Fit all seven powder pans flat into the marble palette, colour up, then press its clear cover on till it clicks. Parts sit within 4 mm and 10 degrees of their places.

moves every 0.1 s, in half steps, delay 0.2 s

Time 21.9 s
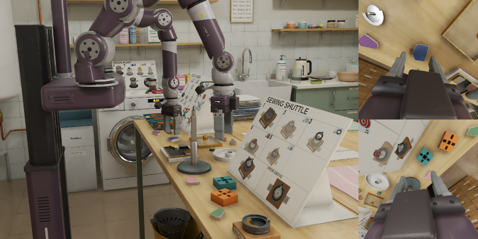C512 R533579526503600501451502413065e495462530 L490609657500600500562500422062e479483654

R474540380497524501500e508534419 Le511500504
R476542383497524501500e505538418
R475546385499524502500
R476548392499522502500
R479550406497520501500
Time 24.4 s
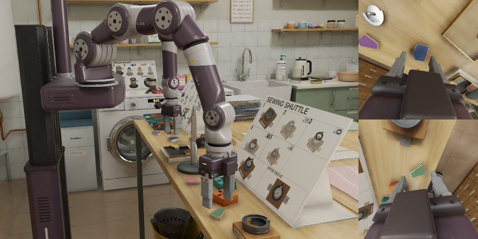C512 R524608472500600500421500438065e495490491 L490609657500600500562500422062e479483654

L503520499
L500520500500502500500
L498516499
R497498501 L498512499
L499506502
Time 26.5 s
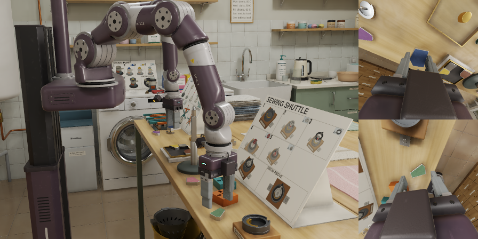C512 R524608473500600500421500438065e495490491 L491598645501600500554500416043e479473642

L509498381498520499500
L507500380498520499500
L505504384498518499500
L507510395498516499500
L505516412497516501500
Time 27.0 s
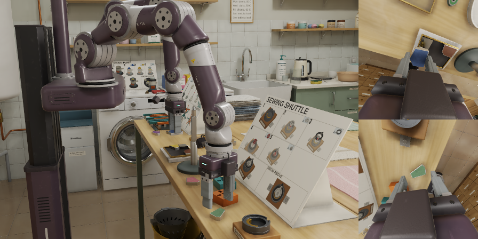C512 R524608472500600500421500438065e495490491 L494597612500600501538501408043e479471616

L503524432497512501500
L501530455498508499500
L499528476
L498522493498502499500
L497512501
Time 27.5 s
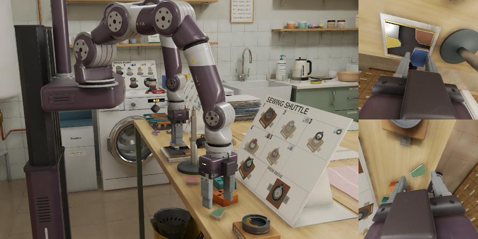C512 R524608472500600500421500438065e495490491 L495602591500600501526501404043e478478599

hold
hold
hold
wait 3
R499508502 L498506499500502500500
R499518502 L496512499
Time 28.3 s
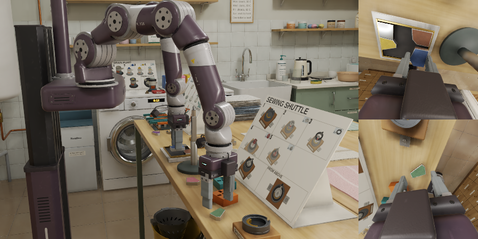C512 R524608472500600500421500438065e495490491 L495605589500600500526500403043e479481598

R499520502 L498512499
R500518500 L497510501
R497516501500502500500 L497510501
R497512501 L497510501
L498508499
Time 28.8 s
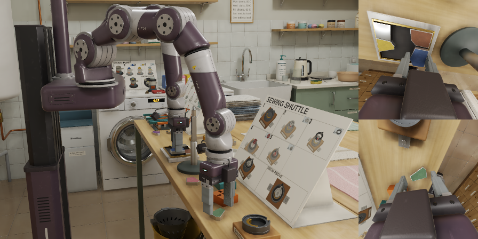C512 R525613472500600500421500438065e496495491 L495608589500600500525500403043e479484597

R499500502 L498508499
L498506499
hold
L499500502
L499500502499500497500
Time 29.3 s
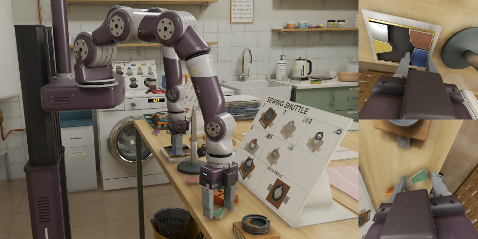C512 R525615472500600500421500439065e497497491 L495611589500600500525500403043e480487597

hold
hold
R497496501498500499460 L497500501500500500510
R497496501498500499460 L497500501500500500507
R497498503500500500460
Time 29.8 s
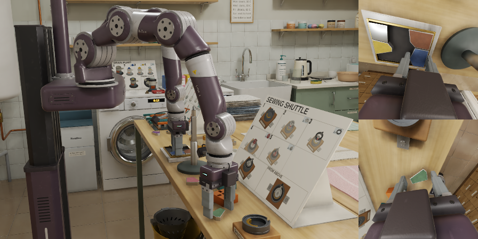C512 R525615472500600500421500439065e497497491 L495611589500600500525500403043e480487597

R497498503500500500490
R497496501500500500490 L499496502
R497484501500500500490 L499482502
R499466502500498500500 L499466504500500500516
R499442508500496500500 L499444514500496500500
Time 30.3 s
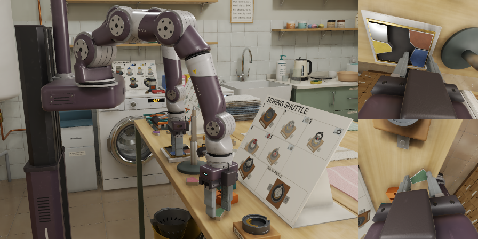C512 R525615472500600500421500439045e497496491 L495611589500600500524500403050e480487597

R501424520500492500500 L500428532500490500500
R504418549500488500500 L502436570500482500500
R508422578502484501500 L507454606500478500500
R512434599502480501500 L510476622499476502500
R514448611502480501500 L512490627501474503500
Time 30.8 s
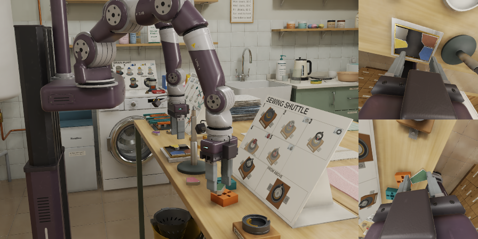C512 R526597480501600499426500433045e495481496 L496596599501600500534499406066e477473605

R515458614502480501500 L511496629502474501500
R513462613502480501500 L507498628503476499500
R513464615502480501500 L508500626503476499500
R514464617502480501500 L508500626502476501500
R513464619502480501500 L507500617502478501500
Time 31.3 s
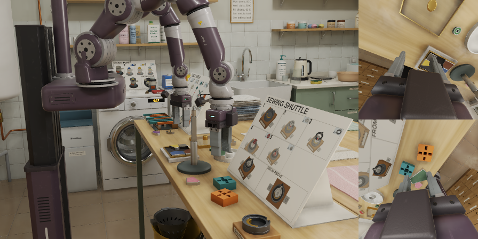C512 R530584510500600499440499420045e496467516 L500593634500600499555499416066e479470631

R511464618502482501500 L507500602502480501500
R510466616502482501500 L506498582503484499500
R508470615502480501500 L503500563504488500500
R505474618503480499500 L502498544
R501480621504480500500 L500498528502498501500
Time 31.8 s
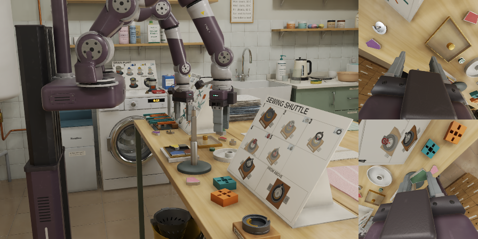C512 R533575542500600498455498410045e494461537 L503594661501600499569499428066e477472651

R493488620504480501500 L499500514
R483496618502480501500
R468510612503480499500
R450524605502480501500
R433534594502480501500
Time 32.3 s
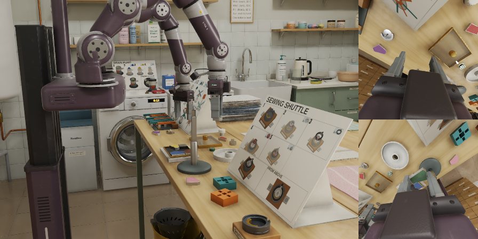C512 R531572575500600499473499404045e491460556 L504594667500600500570500429066e477473655

R420540582503480499500
R411546568502480501500
R406550557502480501500
R405554550502482501500
R407556545502482501500
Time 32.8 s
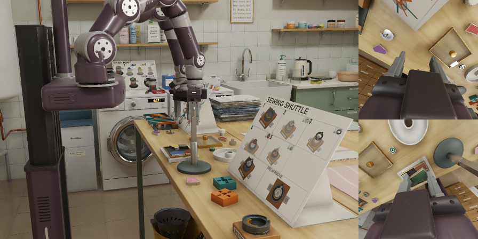C512 R511583598501600499492499400045e484465573 L503594667500600500570500429066e477473655

R418554539502482501500
R432554529502484501500e480538550 Le498502499
R451550519502490501500
R467546513502494501500
R481536505502496501500 L499498497
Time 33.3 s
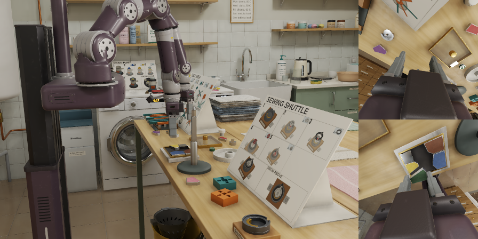C512 R489598609501600499508499400045e476474589 L504594667500600500570500429066e477473655

R491524501502498501500
R497512497
hold
hold
hold
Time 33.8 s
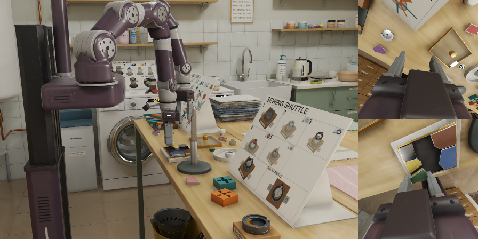C512 R486605610500600500511500401045e475481593 L504594667500600500570500429066e476473655

hold
L500498496
L500496494
R498500495
hold
R499498497
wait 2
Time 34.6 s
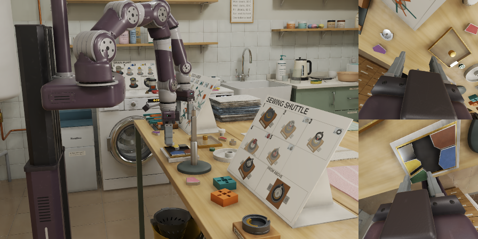C512 R486605610500600500511500401045e475481593 L504593666500600500570500429066e476473655

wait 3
R499504497500498500500
R501510498
R501510498
R499510497
R497510497
R497510497
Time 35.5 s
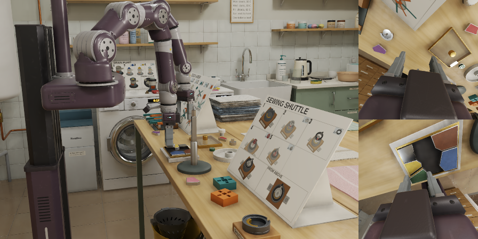C512 R487608610500600499511499401045e476483593 L504594666500600500570500429066e477473655

R498508499
R497506501
R497502501
hold
hold
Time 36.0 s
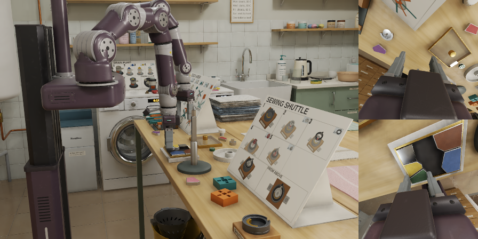C512 R486610610500600499511499401045e476486594 L504594666500600500570500429066e476473655

R499498497500500500510
R499498497500500500507
hold
hold
R499492497
R499478497
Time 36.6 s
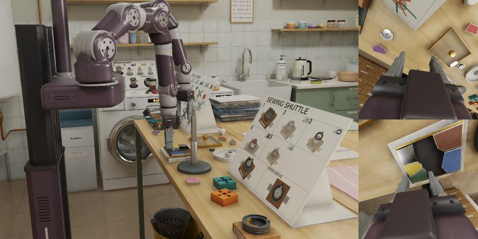C512 R486610610500600499511499401052e476486594 L504594666500600500570500429066e477473655

R498454493500496500511 L504498495
R500432485500490500500 L516498491
R500414468500480500500 L536498486
R501402444500472500500 L556498479500504500500
R502398430500466500500 L577500475500508500500
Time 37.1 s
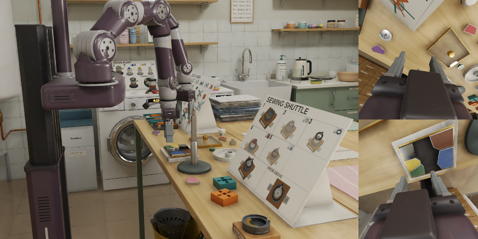C512 R486601609500600500515500401063e475477591 L506594666500600500570500429066e477474654

R503400422499464502500 L596504469501514498500
R501404421497464501500 L603510468501518498500
R501404421497464501500 L603516468501518498500
R501404421497466501500 L593524472499516497500
R502406419497466501500 L578532477499514497500
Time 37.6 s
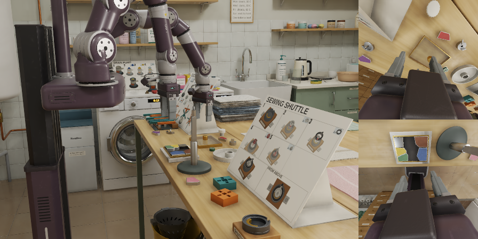C512 R487574591501600501545500410063e470452571 L528595659499600500563501422066e487483648

R508422410497464501500 L557538482501510498500
R515446396497464501500 L535540488501508496500
R523480387497464501500 L517536496500506496500
R529514384496464500500 L505528498
R532546397496464499500 L502518501
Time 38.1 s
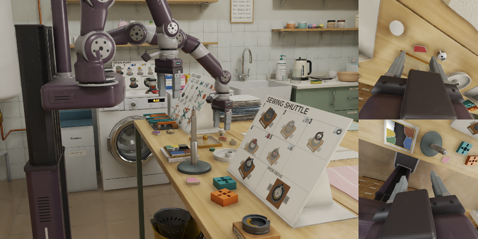C512 R490552567500600502572501430063e457436547 L547604653499600500554501416066e494504643

R534572414496466499500
R534590430496466499500
R530602445496464499500
R529608453499464497500 L496498499
R530608458499464497500
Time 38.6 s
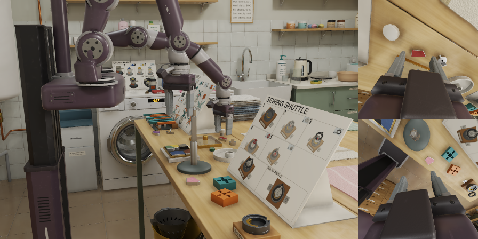C512 R500566541499600501591501458063e474444538 L548609653500600500553500415066e494509643

R526604463497466497500
R521596469499470497500
R513582479501476498500
R509566488501482498500
R507548494499488497500
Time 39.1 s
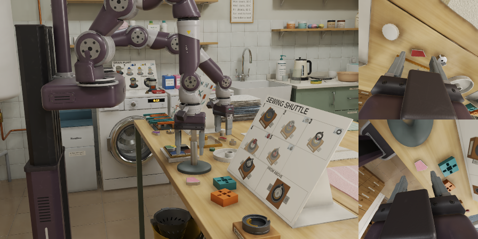C512 R508596530499600500599501489063e498470530 L548609653501600500553500415066e494508643

R501530496
R500516500499498497500
L497498501
hold
hold
